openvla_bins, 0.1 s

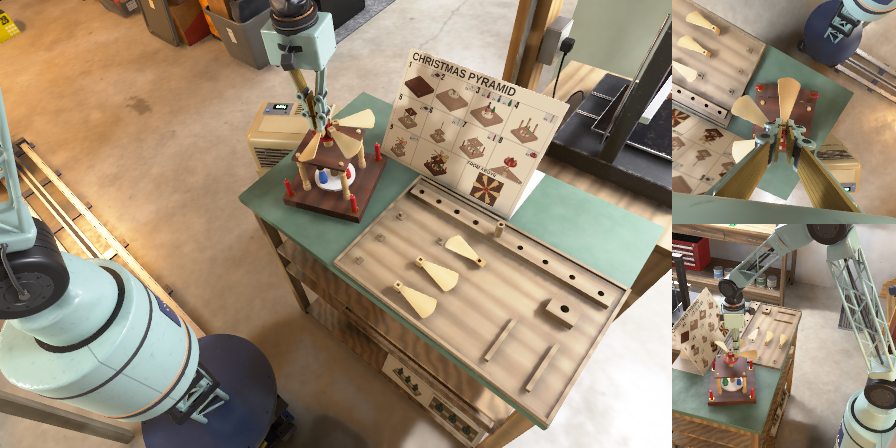R -44 -247 971, 14 57 81, -91 -24 32, 7. Base. Camera 903, -13 -57 -81

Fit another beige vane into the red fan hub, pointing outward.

128 130 130 128 128 128 12 128 128 128
